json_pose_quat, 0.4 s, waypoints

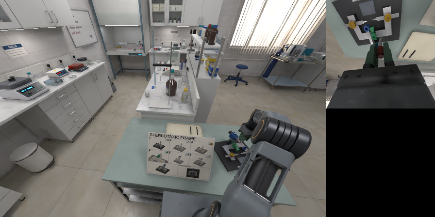R 518 -291 231, 0 0 -100, -32 95 0, 17. Base. Camera 25 177 830, 77 10 -63, 13 -99 0
{"arm": {"position": [0.518, -0.291, 0.231], "rotation": [0.001, -0.161, 0.987, -0.001], "gripper": 0.017}, "base": [0.000, 0.000, 0.000]}

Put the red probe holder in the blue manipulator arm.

{"arm": {"position": [0.512, -0.334, 0.217], "rotation": [0.000, -0.156, 0.988, -0.001], "gripper": 0.000}, "base": [0.000, 0.000, 0.001]}
